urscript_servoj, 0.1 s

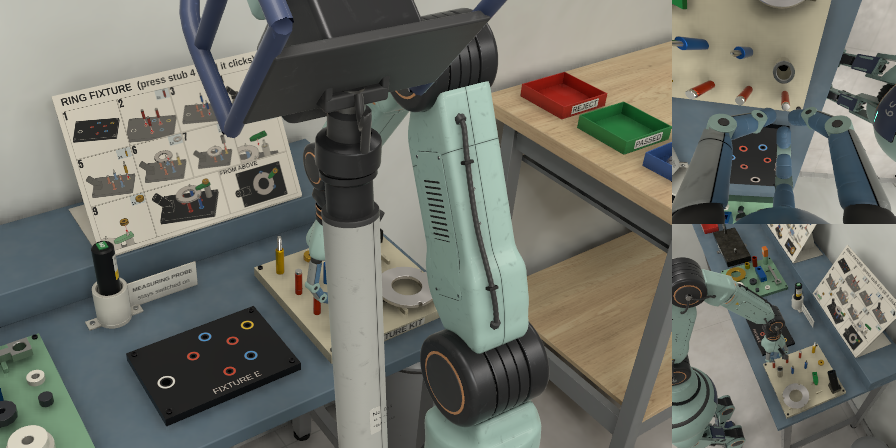R joints 3 9 127 -1 37 -161, 352 -25 92, -1 -2 -100, -93 37 1, 15, tips 0 -19 145, 12 7 144, -12 7 144. Torso joints 276. Base. Camera -555 562 978, 69 -45 -57, -53 -85 2
servoj([0.0585, 0.1570, 2.2111, -0.0139, 0.6484, -2.8086])
rq_move(227)
set_thumb([0.000, -0.019, 0.145])
set_index([0.012, 0.007, 0.144])
set_middle([-0.012, 0.007, 0.144])
set_torso([0.276])
set_base([0.000, 0.000, 0.0000])

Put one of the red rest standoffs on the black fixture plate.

servoj([0.0730, 0.1612, 2.2236, 0.0094, 0.6209, -2.8075])
rq_move(214)
set_thumb([0.000, -0.021, 0.147])
set_index([0.018, 0.010, 0.146])
set_middle([-0.018, 0.010, 0.146])
